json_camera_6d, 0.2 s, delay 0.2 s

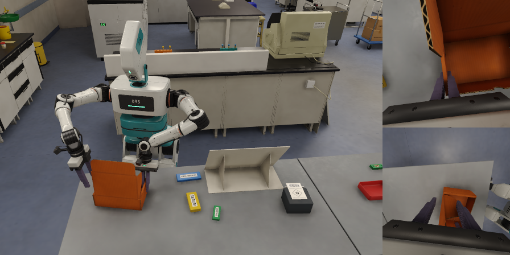R -490 250 1396, 13 81 57, 10 -58 81, 65. L -245 329 1546, -5 95 32, -99 -7 7, 9. Base. Camera 1164, 1 -83 -55
{"right": {"position": [-0.490, 0.250, 1.396], "rotation": [-0.986, 0.051, 0.156, 0.098, -0.580, 0.808], "gripper": 0.065}, "left": {"position": [-0.245, 0.329, 1.546], "rotation": [-0.089, 0.314, -0.945, -0.995, -0.071, 0.070], "gripper": 0.009}, "base": [0.000, 0.000, 0.000]}

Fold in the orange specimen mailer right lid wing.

{"right": {"position": [-0.455, 0.254, 1.391], "rotation": [-0.986, 0.052, 0.159, 0.099, -0.580, 0.808], "gripper": 0.029}, "left": {"position": [-0.244, 0.332, 1.548], "rotation": [-0.090, 0.313, -0.945, -0.995, -0.059, 0.075], "gripper": 0.006}, "base": [0.000, 0.000, 0.000]}
